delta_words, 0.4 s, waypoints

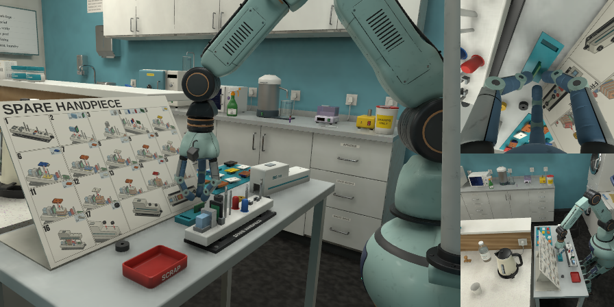R -62 277 804, 0 100 1, -82 -1 57, 17, tips 0 -17 146, 14 8 146, -14 8 146. Base. Camera 327, 1 22 98, 100 -4 0

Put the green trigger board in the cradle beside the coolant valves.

R right 1 down 21 near 2 ccw 1 open 1t500500500i500500500m500500500
